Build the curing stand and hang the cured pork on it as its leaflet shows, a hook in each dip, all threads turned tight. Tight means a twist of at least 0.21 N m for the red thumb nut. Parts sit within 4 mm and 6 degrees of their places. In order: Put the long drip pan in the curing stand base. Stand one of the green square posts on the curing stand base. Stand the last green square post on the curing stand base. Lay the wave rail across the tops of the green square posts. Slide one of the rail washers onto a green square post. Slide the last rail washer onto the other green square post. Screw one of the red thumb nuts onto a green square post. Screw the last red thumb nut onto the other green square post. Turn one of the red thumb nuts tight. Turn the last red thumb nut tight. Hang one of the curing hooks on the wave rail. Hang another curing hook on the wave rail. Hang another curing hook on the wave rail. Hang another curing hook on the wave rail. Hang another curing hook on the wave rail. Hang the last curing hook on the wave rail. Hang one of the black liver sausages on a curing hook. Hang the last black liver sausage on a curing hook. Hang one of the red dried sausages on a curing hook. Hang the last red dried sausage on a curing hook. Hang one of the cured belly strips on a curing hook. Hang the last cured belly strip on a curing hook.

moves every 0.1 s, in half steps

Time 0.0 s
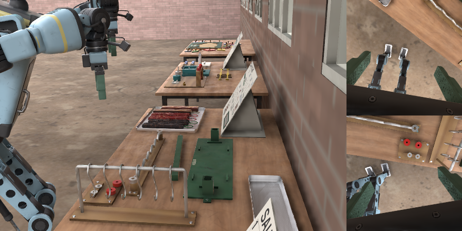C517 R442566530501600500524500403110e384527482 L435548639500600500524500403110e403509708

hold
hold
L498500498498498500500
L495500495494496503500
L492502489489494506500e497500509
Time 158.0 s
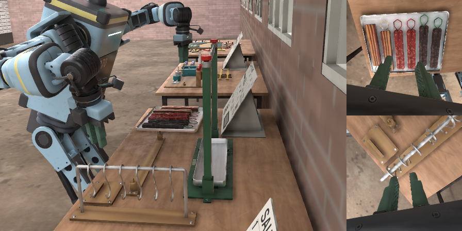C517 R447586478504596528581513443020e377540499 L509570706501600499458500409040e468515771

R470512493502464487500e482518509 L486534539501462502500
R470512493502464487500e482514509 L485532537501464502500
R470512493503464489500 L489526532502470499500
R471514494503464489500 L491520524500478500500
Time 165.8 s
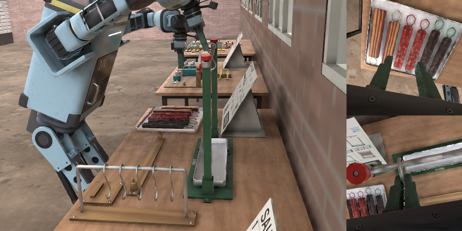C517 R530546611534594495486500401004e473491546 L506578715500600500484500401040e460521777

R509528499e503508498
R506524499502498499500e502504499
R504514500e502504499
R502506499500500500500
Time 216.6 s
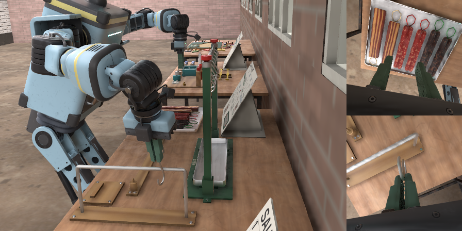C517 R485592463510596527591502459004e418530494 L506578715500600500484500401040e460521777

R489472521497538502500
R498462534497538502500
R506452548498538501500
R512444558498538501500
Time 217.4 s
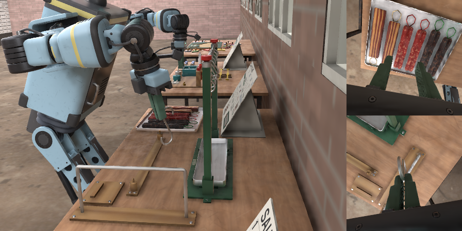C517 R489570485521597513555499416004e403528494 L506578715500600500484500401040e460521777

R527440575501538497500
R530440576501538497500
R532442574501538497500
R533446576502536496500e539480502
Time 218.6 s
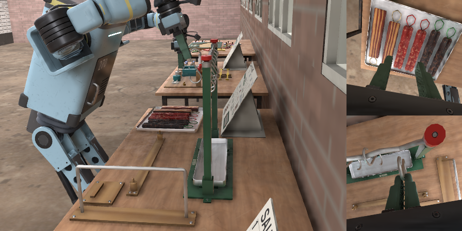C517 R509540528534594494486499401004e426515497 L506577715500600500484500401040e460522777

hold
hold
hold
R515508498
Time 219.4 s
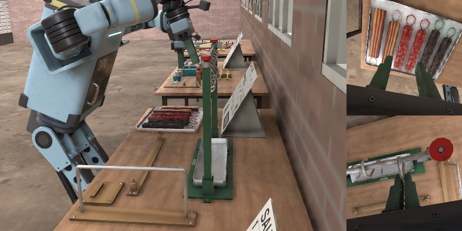C517 R516544527534594495486500401004e430516498 L506578715500600500484500401040e460522777

R515528498
R509526499
R506524499
hold
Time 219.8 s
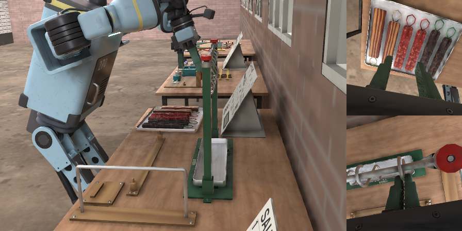C517 R518550526534594495486500401004e431517498 L506578715500600500484500401040e460522777

R502504499
R500500500
hold
R500500500500500500516
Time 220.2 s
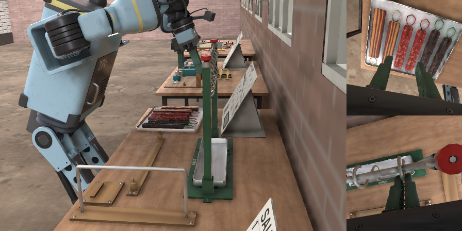C517 R518551526535594495486500401004e431518498 L506578715500600500484500401040e460522777

hold
hold
hold
R494498501
R471490506501500502500
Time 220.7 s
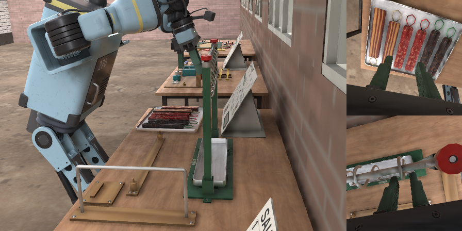C517 R518551526535594495486500401020e430518498 L506578715500600500484500401040e460522777

R445488510500500504500
R427516519500500512500
R417552525501500521500
R418576527504500526500e470516490
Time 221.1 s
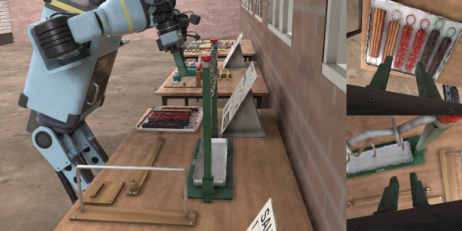C517 R504554530527596496486500401020e423520496 L506578715500600500484500401040e460522777

R421582528505500527500e478514495
R423582528502500527500
R427580526502500527500
R438564522504500521500
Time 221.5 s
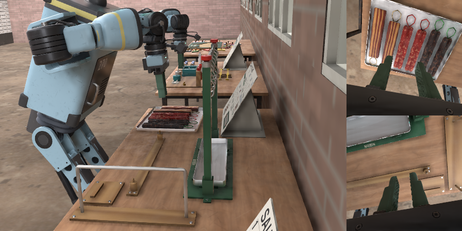C517 R487572537508600498486499401020e419524495 L506578715500600500484500401040e460522777

R454546517502500515500
R476526510501500509500
hold
hold
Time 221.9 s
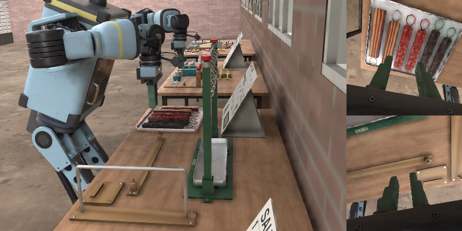C517 R481579539501600499486499401020e418525495 L506578715500600500484500401040e460522777

hold
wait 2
B500499500
B500496500
B500491500
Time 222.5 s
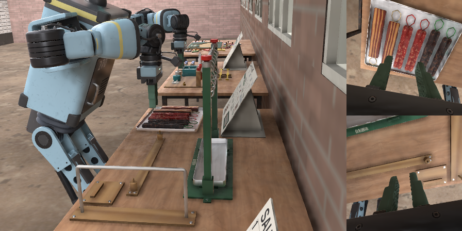C517 R481578539501600499486499401020e418525494 L506578714500600500484500401040e460522776

B500486500
B500482500
B499479500
B499475499
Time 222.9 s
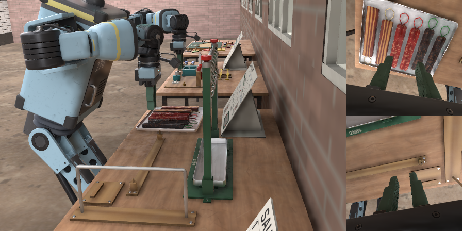C517 R480579531501600499486499401020e417525487 L505578707500600500484500401040e459522769

B500472499
B500469499
B499466500
B499464500
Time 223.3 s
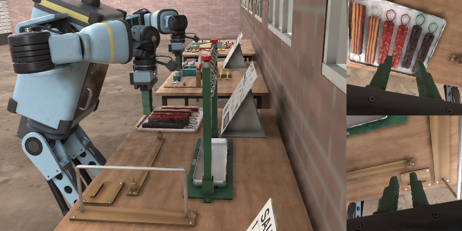C517 R478579518501600499486499401020e414525474 L503578694500600500484500401040e457522756

B500463499
B500463499
B499463499
R500500500 B499462499
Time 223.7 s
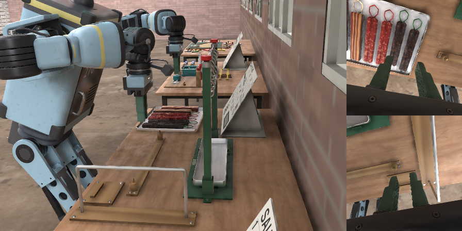C517 R475579502501600499485499401020e411525458 L500578677500600500484500401040e455522740

B499463499
B500465500
B500467500
B500469499
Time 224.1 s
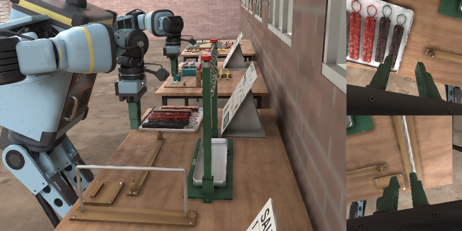C517 R472579486501600499485500401020e408525442 L498578662500600500484500401040e452522724

B499472499
B499475500
B499478500
B500482500
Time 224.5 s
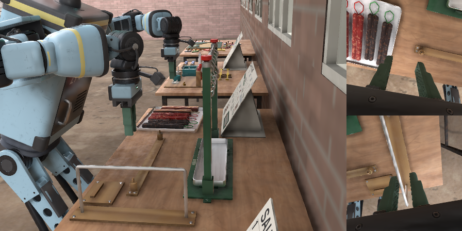C517 R470579475501600499485500401020e406525431 L495577651500600500484500401040e450522713

B500487500
B500492500
B500496499
hold
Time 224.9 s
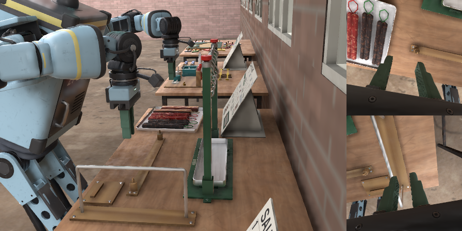C517 R469579471501600499485500401020e405525427 L495577647500600500483500401040e450522709

hold
L493522516500500504505
L485548533501502509500
L479568549501502513500
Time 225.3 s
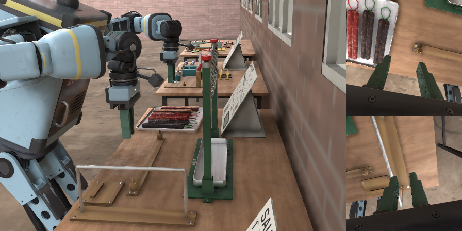C517 R469579471501600499485499401020e405525427 L494581649498600500483500401045e448524710

L474578556502502515500
L473582559503502517500
L473582559503502517500
L475582558503502517500
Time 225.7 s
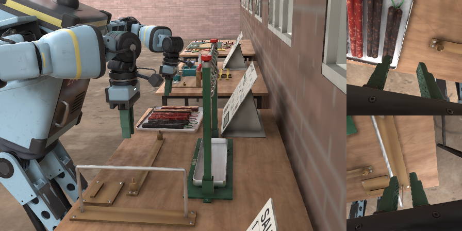C517 R469579471501600499485499401020e405525427 L489600663485599502482499402045e442529713

L476584555502502515500
L481584545503502512500
L485584533503502508500
L492574517500502504500
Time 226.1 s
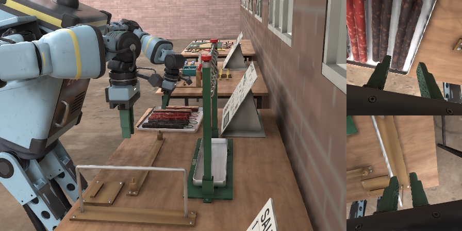C517 R469578471501600499485499401020e405525427 L485618673475597504480500402045e443532712

L497556507
L498530501
hold
hold
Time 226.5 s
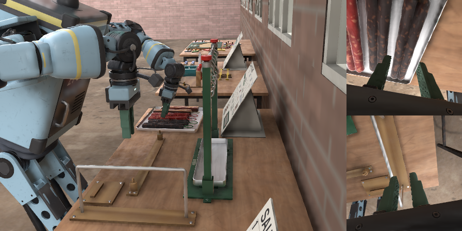C517 R469579471501600499485499401020e405525427 L484626674475597505480499402045e446534711

hold
hold
L500522500
L500546500
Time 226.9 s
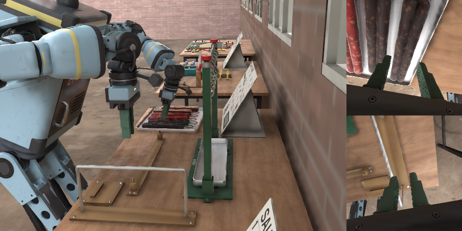C517 R469579471501600499485499401020e405525427 L484629673475597505480499402045e446534711

L498550501
L500542500
L500536500
L499532498
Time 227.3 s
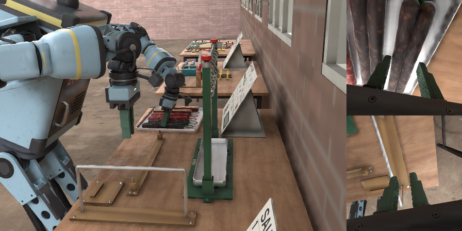C517 R469579471501600499485499401020e405525427 L484638674475597505480500402045e451537709

L500518500
L500506500
hold
L498500501500500500460
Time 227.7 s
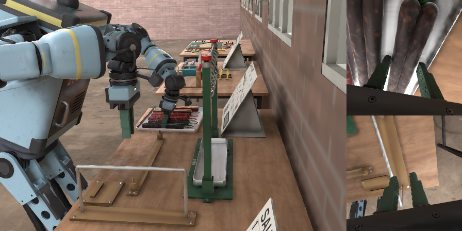C517 R469579471501600499485499401020e405525427 L484640674475597505480500402044e452538708

L500500500500500500460
L500500500500500500490
L500500500500500500490
L500496500500500500490
L502478499500500500490
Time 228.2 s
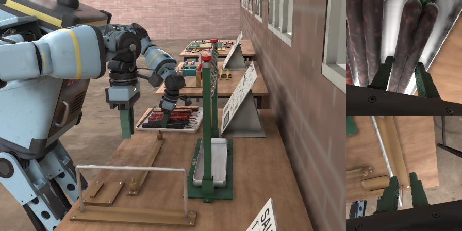C517 R469579471501600499485499401020e405525427 L484640674475597505480499402038e452538708

L502458496
L505444482500500496500
L508440471499500491500
L511450465498500489500
